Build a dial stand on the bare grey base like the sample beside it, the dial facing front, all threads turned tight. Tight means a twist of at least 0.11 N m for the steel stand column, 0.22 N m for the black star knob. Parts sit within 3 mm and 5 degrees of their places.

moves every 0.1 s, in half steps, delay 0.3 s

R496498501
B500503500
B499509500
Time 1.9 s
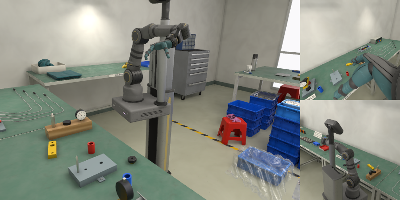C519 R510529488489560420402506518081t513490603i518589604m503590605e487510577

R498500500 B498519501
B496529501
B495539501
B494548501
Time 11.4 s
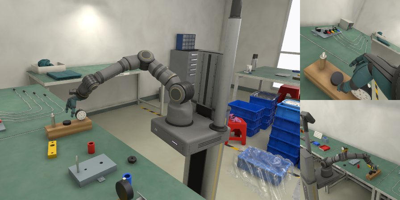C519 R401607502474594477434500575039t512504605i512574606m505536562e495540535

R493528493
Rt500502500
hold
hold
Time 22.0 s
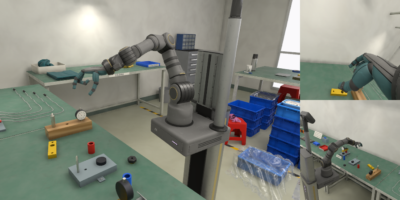C519 R438555445462585465408461507034t513508604i512571605m505537562e522516528

R439444518535494539500e542478407
R436456498532486532500e521486402
R434470478529478522500e499494401
R432488463525472509500e478504406
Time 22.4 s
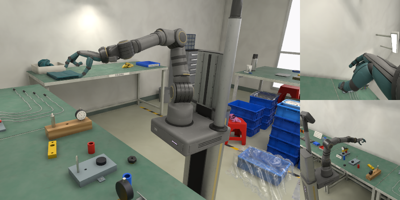C519 R428539453439576477422438501034t513508604i512571605m505537562e535510518

R432516461521470493500e458510416
R431546473519472476500e440518430
R430578495517480462500e426522444
R432602526516492452500e418528461
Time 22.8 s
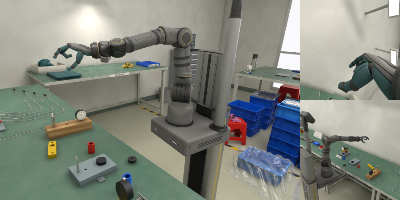C519 R418533451430570483433428482034t513508604i512571605m505537562e536509503

R434620556515504443500e414532479
R441624585514514441500e412534495
R448622608512524441500e414536509
R456614623509530445500e421536518
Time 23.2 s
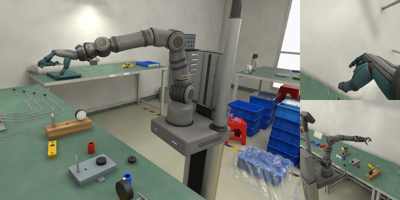C519 R408543448445581482426442466034t513507604i512571605m505537562e526512493

R465602629509534449500e428536525
R474586626508536455500e438534530
R481570617505534462500e448530532
R489556603504532470500e460524529
